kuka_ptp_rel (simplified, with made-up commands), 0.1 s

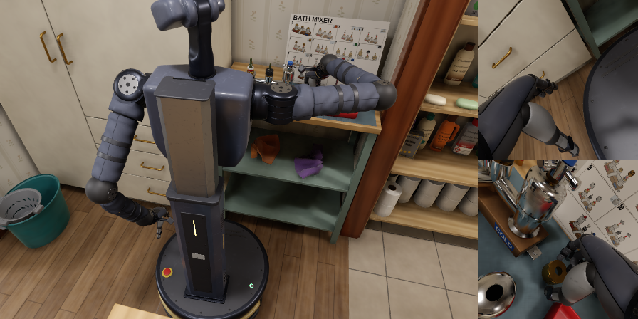R joints 87 74 -95 104 77 -47 17, 551 -349 882, 0 1 -100, 95 31 0, 32, tips 15 14 124, 15 80 125, 6 43 70, -10 42 61, -22 40 55. L joints -46 13 -13 75 52 14 -36, 68 242 409, 0 0 -100, -100 0 0, 96, tips 15 12 123, 21 -106 124, 4 -106 125, -13 -107 122, -28 -104 102. Torso joints 625. Base. Camera -770 -228 1673, 72 10 -68, 16 -99 1

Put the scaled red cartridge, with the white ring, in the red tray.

R: PTP_REL {A1 0.16, A2 0.04, A3 0.13, A4 0.04, A5 0.17, A6 -0.26, A7 -0.09}
R: GRIP(32.6)
